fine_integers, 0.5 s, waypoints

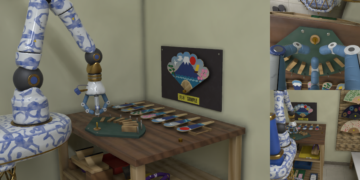R 336 -26 78, 0 -1 -100, 41 91 -1, 23, tips 0 -20 133, 16 10 132, -17 10 132. Base. Camera -391 -1358 473, 56 80 -19, 82 -58 -3
33587,-2613,7773,-6548,-30704,144,2293,0,-1994,13253,1649,986,13210,-1668,958,13245,0,0,0

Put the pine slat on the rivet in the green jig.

33682,-2678,8540,-6554,-30679,149,2714,0,-2341,13553,2054,1189,13561,-2033,1161,13543,-7,-3,0
